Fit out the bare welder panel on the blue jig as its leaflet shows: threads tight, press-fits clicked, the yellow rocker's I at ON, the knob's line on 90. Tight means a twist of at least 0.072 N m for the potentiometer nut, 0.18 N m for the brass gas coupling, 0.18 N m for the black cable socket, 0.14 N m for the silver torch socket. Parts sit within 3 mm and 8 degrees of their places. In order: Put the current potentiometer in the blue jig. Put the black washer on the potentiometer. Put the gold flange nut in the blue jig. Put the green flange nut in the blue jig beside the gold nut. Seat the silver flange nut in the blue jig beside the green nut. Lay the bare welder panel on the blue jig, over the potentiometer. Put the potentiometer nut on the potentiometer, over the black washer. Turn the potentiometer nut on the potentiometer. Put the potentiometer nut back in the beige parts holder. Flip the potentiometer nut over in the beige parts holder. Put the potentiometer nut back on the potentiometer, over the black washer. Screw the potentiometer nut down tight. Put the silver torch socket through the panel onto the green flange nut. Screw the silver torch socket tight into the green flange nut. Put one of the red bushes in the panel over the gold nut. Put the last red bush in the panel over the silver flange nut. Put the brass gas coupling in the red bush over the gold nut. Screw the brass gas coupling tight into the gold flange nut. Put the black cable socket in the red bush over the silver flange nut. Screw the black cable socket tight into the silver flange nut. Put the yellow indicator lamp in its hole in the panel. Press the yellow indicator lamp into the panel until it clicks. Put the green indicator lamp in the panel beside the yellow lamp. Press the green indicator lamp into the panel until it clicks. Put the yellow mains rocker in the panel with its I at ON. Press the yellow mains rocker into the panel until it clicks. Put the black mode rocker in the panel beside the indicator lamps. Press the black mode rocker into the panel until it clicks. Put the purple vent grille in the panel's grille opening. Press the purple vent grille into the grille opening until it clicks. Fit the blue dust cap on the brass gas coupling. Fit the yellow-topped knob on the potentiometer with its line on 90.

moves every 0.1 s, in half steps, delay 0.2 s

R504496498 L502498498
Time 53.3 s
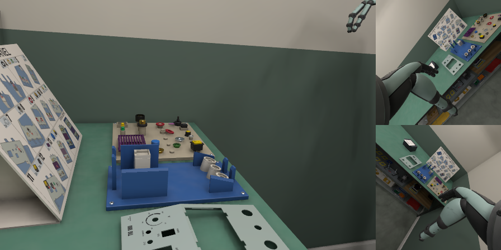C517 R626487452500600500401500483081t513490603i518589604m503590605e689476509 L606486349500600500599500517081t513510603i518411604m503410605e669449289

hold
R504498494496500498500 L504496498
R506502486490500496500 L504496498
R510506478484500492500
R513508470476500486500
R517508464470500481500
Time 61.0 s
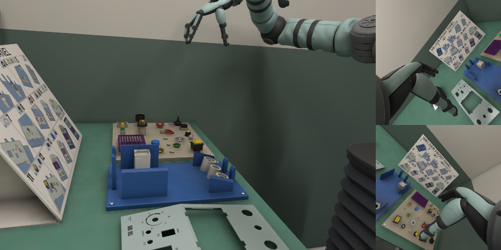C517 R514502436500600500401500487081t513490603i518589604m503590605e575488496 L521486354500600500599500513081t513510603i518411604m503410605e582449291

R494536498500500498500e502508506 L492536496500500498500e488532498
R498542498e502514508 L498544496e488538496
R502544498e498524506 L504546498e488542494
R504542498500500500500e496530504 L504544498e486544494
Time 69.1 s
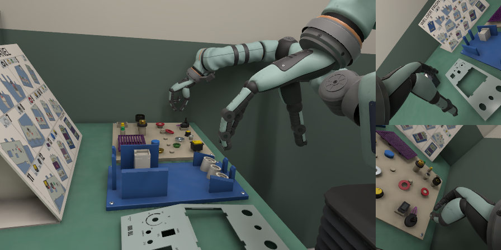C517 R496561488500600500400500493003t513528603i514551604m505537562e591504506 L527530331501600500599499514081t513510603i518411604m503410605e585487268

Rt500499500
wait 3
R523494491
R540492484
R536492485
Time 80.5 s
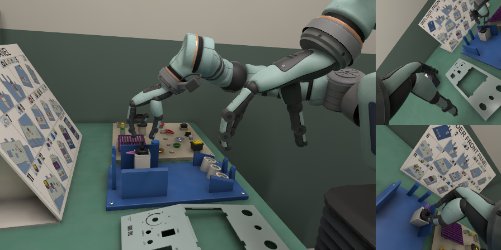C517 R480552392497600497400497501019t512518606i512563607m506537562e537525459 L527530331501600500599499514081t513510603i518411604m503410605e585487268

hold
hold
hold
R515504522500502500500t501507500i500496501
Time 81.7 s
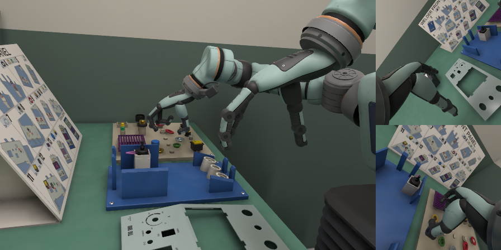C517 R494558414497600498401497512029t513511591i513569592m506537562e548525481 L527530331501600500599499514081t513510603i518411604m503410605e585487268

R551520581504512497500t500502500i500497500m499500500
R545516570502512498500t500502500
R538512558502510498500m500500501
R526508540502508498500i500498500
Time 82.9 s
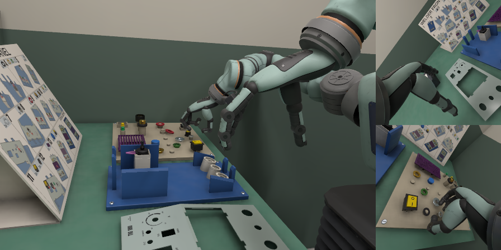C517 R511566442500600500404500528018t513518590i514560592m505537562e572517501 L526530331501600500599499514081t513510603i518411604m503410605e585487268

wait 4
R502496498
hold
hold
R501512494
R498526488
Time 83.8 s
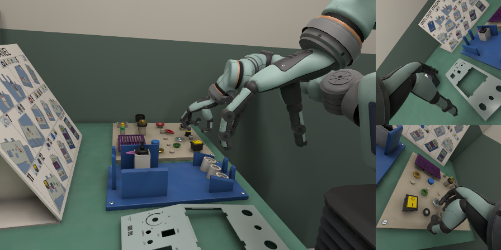C517 R511566442500600500404500528018t513519590i514561591m505537562e572517501 L526530331501600500599499514081t513510603i518411604m503410605e585487268

R498526492
R502522498
R502514500
R502508500
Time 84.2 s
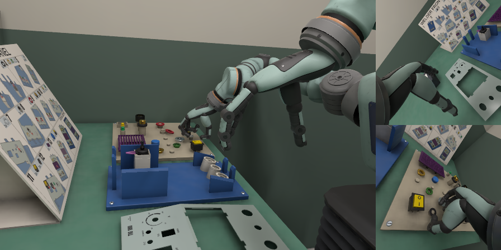C517 R511572441500600500404500528018t513518590i514561591m505537562e569520500 L526530331501600500599499514081t513510603i518411604m503410605e585488268

R502504500
hold
hold
hold
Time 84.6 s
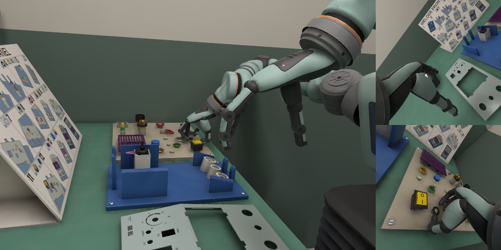C517 R511574441500600500404500528018t513518590i514561591m505537562e569521500 L527530331501600500599499514081t513510603i518411604m503410605e585487268

Rt501505500i501495500
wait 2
Ri500495500
Ri500495500
Rt500501500i500495500
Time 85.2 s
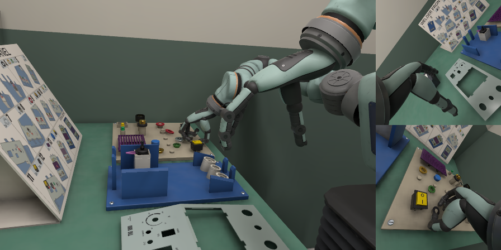C517 R511574441500600500404500528011t514523590i515556591m505537562e569521500 L526530331501600500599499514081t513510603i518411604m503410605e585487268

Rt500502500i500495500
Rt500503500i500495500
Rt500499500i500499500
Rt500502499i500497498m500500499
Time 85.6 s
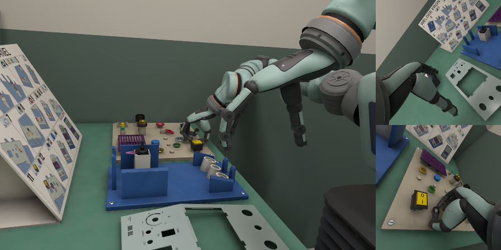C517 R511574441500600500404500528007t514524591i515551592m505537562e569521500 L526530331501600500599499514081t513510603i518411604m503410605e585487268

Rt501503498i501496497m500500497
Rt501505498
R504494499m500500497
R502490500i501495498m500500497
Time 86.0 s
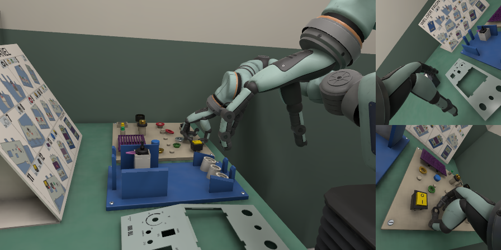C517 R511574441500600500404500528007t514524591i515551592m505537561e569521500 L526530331501600500599499514081t513510603i518411604m503410605e585487268

R502486500
R502482500t500504498m500500497
R493474485500496500500
R478460464500488500500
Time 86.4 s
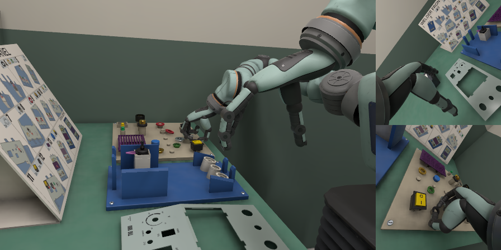C517 R511573441500600500404500528007t515524591i515551592m505537558e569521500 L526530331501600500599499514081t513510603i518411604m503410605e585487268

R466458442500482500500m500501498
R457464429500478500500
R454470424500476502500
R453472422498476502500
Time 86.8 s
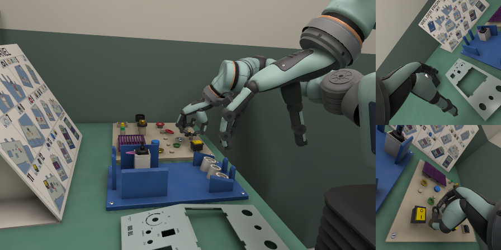C517 R506566433500600500402500520007t515524591i515551592m505537555e563522496 L527530331501600500599499514081t513510603i518411604m503410605e585487268

R452472424498476502500
R452472424500476502500
R453472422500476502500
R453474422498478502500
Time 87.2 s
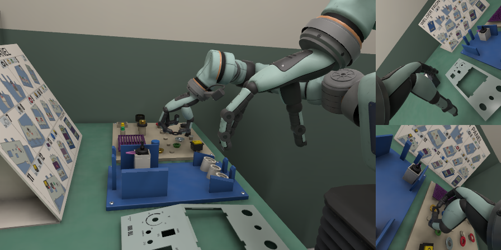C517 R495560417500600500400500502007t515524591i515551592m505538554e550526484 L526530331501600500599499514081t513510603i518411604m503410605e585487268

R457480429498480502500
R463486440498482502500
R473490457498486502500
R484496473498490502500
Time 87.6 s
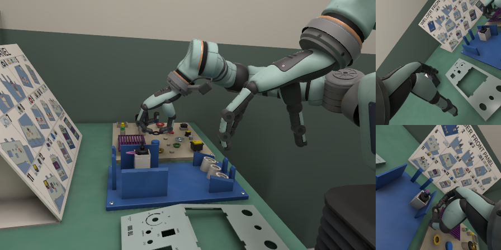C517 R484555400501600500401501485007t515525591i515551592m505538554e541527469 L526530331501600500599499514081t513510603i518411604m503410605e585487268

R491500484498494502500
R494498491
R497498496
hold
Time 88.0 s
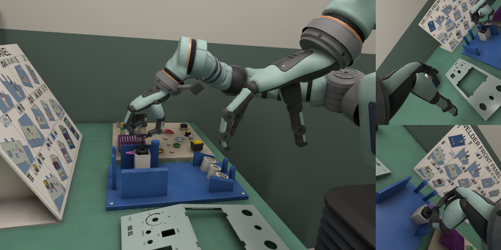C517 R480555392500600500403500476007t515525591i515551592m505538554e538529462 L527530331501600500599499514081t513510603i518411604m503410605e585487268

hold
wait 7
R504496501
hold
R502496502
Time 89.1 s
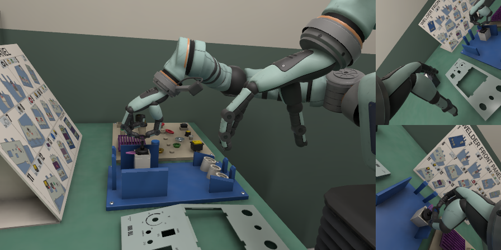C517 R479555392500600500403500476007t515525591i515551592m505538554e538529461 L526530331501600500599499514081t513510603i518411604m503410605e585487268

hold
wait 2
R502500500502500500500
R504506499
R504508499
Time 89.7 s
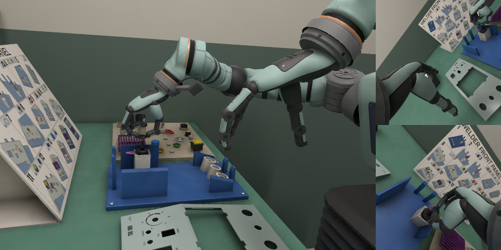C517 R479555392500600500403500476007t515525591i515551592m505538554e538529461 L526530331501600500599499514081t513510603i518411604m503410605e585487268

R502508502500498500500
R502508502
R502508500
R502508500
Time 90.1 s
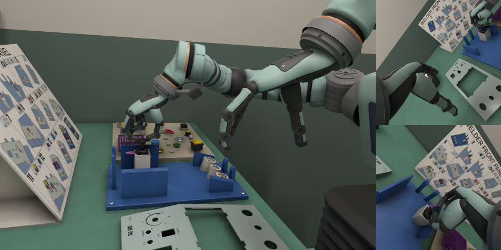C517 R479557392500600501403500476007t515525591i515551592m505538554e538530461 L526530331501600500599499514081t513510603i518411604m503410605e585487268

R502508502
R504508501
R504506499
R502506500
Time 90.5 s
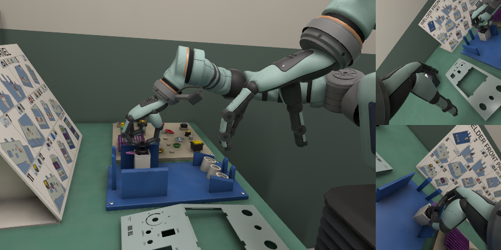C517 R479560392500600500403500476007t515525591i515551592m505538554e538531462 L526530331501600500599499514081t513510603i518411604m503410605e585487268

hold
Rt499503499
hold
hold
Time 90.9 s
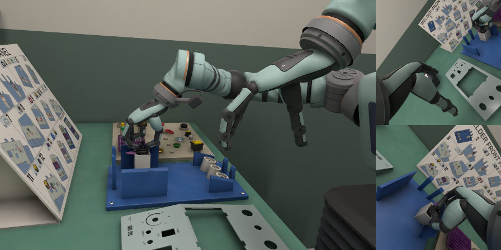C517 R479561392500600501403500476007t515525591i515551592m505538554e538532462 L526530331501600500599499514081t513510603i518411604m503410605e585487268

Rt500502499i500497499
Rt501500500i500501500
Rt500499500
Rt500498500i500502500
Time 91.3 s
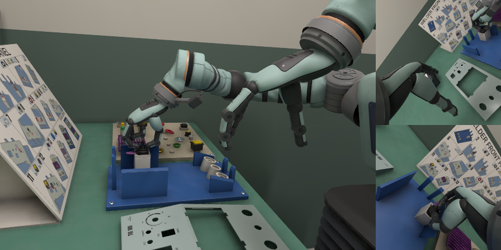C517 R479561392500600500403500476008t514524591i515551592m505538554e538532462 L527530331501600500599499514081t513510603i518411604m503410605e585487268

Rt499496500i499506500m500500502
Rt499496500i499507500m500499504
Rm500500505
Rm500500505
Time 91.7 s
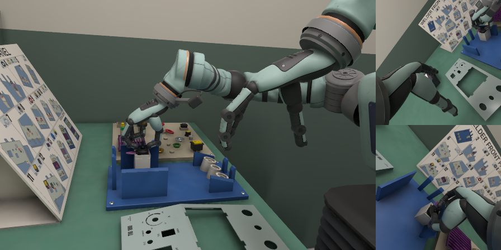C517 R479561392500600500403500476012t514522591i515555592m505538555e538532462 L526530331501600500599499514081t513510603i518411604m503410605e585487268

Rm500499504
Rm500499503
R502494502
R502486502m500500501
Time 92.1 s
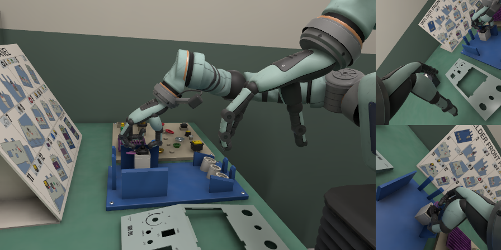C517 R479561392500600500403500476016t514520591i514559592m505537561e538532462 L526530331501600500599499514081t513510603i518411604m503410605e585487268

R502478500
R502474500
R502468500
R502460502
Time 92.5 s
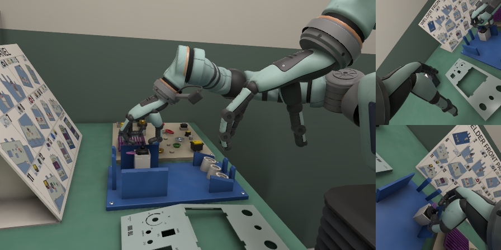C517 R479558392500600501403500476016t514519591i514559592m505536562e538531462 L526530331501600500599499514081t513510603i518411604m503410605e585487268

R504464501
hold
hold
hold
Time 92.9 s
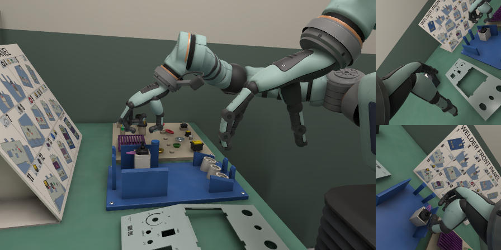C517 R480552392500600500403500475016t514519591i514559592m505536562e537527461 L527530331501600500599499514081t513510603i518411604m503410605e585487268

Ri500501501m500500501
R502496500t501496506i500507508m499501510
Rt500485513i501519513m498512529
Rt502474512i503526510m499531539
Rt500475506i505522504m501549532
Rt499484500i505512500m501542516
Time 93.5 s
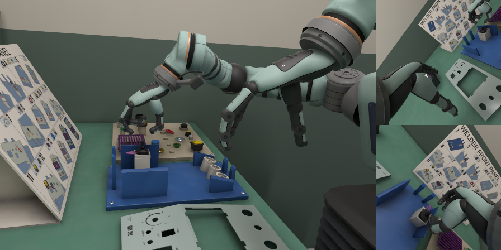C517 R479552392500600501403500476024t514515597i514567600m505537573e537527461 L527530331501600500599499514081t513510603i518411604m503410605e585487268

R502496502t498492499m502527503
hold
Ri501500500
hold
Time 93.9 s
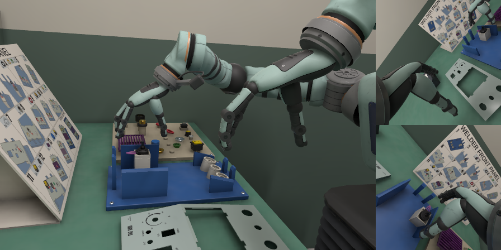C517 R479552392500600501403500476081t514491603i519589604m505585606e537527461 L526530331501600500599499514081t513510603i518411604m503410605e585487268

R504496509500492500500t500510501i500495501m500494500
R507492525500476500500t500515501i500489501m500488500
R510492537500466500500t500515501i500488501m500488500
R510496539500462500500t500512500i500492499m500488500
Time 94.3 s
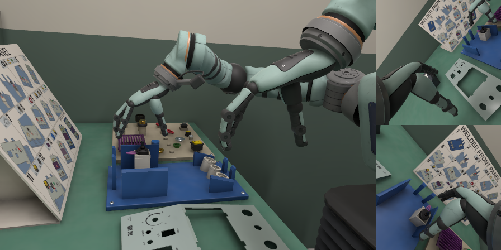C517 R480552393500600501404500473081t513491604i520588605m506588605e538527462 L526530331501600500599499514081t513510603i518411604m503410605e585487268

R508502539500462500500t500513500i500492499m500488500
R508504539500462498500t500506500i500490499m500488500
R508508539500462498500t500506500i500489500m500495500
R510510537500462500500t500504500i500495500m500495500
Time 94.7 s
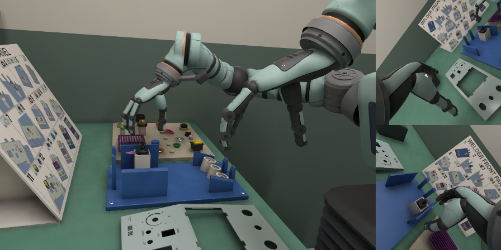C517 R481551401500600501415500448053t513508605i520574605m506573605e542530471 L527530331501600500599499514081t513510603i518411604m503410605e585487268

R510512537500462500500i500496500m500497500
R509514535500462500500i500499500
R509516535500462500500i500498500
R509516533500462500500t500502500m500498500
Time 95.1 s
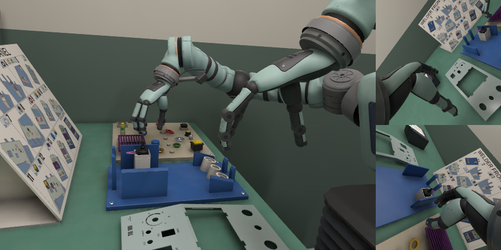C517 R482554408500600500431500428039t513514605i520565605m506566605e546534477 L526530331501600500599499514081t513510603i518411604m503410605e585487268

R507518533500462500500t500507499i500497500m500496499
R507520533502462500500t499500500i500499500m499500500
R508518529502464500500t500498500m500501500
R507514523500470500500i500501500
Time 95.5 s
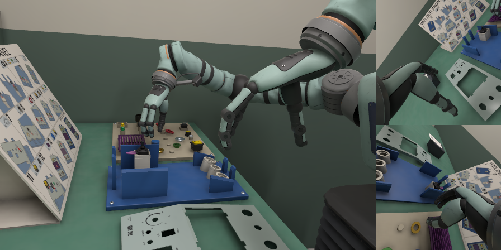C517 R484558417500600500458499409033t513517604i520563605m506562605e548538480 L526530331501600500599499514081t513510603i518411604m503410605e585487268

R506510517500478500500t500498500
R506506511502488498500
hold
hold
